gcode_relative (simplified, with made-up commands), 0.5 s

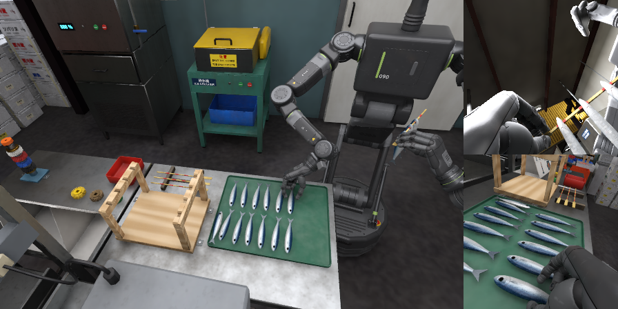R 549 -278 25, 42 7 -91, 16 -99 0, 16, tips 15 25 124, 15 69 125, 6 43 74, -10 40 66, -21 39 59. L 457 18 316, -39 -90 -18, 15 13 -98, 0, tips 15 -41 125, 21 -54 125, 5 -54 125, -12 -52 121, -27 -51 110. Base. Camera 1227 -188 876, -66 -33 -68, -39 92 -7

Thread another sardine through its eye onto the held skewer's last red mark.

T1 G91 G1 X-0.3 Y0.2 Z-5.6 A0.0 B0.0 C0.0 S5.6
T1 M100 (thumb) -0.9 7.1 0.0
T1 M100 (index) 0.3 -8.1 0.2
T2 G91 G1 X-0.2 Y0.3 Z0.1
